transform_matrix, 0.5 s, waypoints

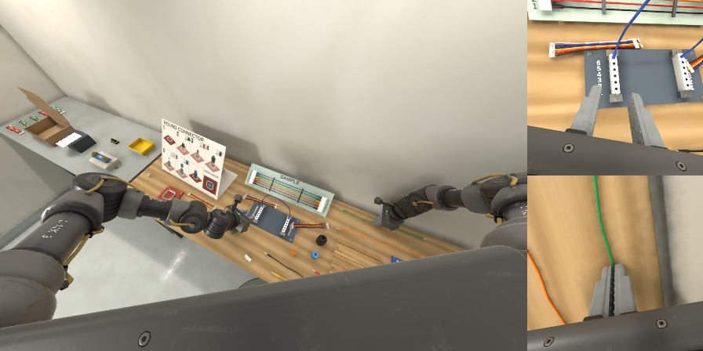R 362 -592 13, 8 12 -99, 84 -55 0, 2. L 444 8 115, 42 -48 -77, -75 -66 0, 33. Base. Camera 122 -10 829, 59 -8 -80, -14 -99 0
right matrix: 0.543 0.836 0.076 0.362 0.828 -0.548 0.116 -0.592 0.139 0.000 -0.990 0.013; gripper: 0.002
left matrix: 0.503 -0.754 0.423 0.444 -0.579 -0.657 -0.482 0.008 0.642 -0.003 -0.767 0.115; gripper: 0.033
base: 0.000 0.000 0.000

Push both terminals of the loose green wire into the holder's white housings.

right matrix: 0.542 0.837 0.076 0.387 0.829 -0.547 0.117 -0.555 0.140 -0.001 -0.990 0.187; gripper: 0.000
left matrix: 0.503 -0.754 0.423 0.444 -0.580 -0.657 -0.482 0.008 0.641 -0.003 -0.767 0.115; gripper: 0.040
